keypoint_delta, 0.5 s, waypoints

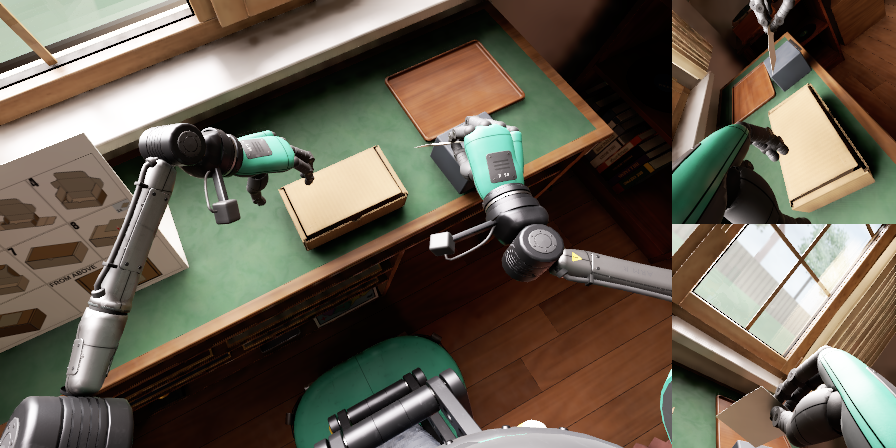R 170 504 334, -11 71 70, -12 -70 70, 0, tips 16 39 123, 21 50 125, 4 49 125, -13 47 122, -28 49 109. L -117 565 288, 0 100 0, -87 0 -50, 73, tips 15 -3 124, 23 -91 126, 7 -91 125, -10 -40 66, -21 -39 60. Base. Camera 1476, -4 93 36, 100 5 0

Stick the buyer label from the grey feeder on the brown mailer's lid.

R412523503478479516473476511t501509497i499493497m501496498r500500500l500500500 L498504516490495486499503488t500500500i500500500m500500500l500501500 B500500500
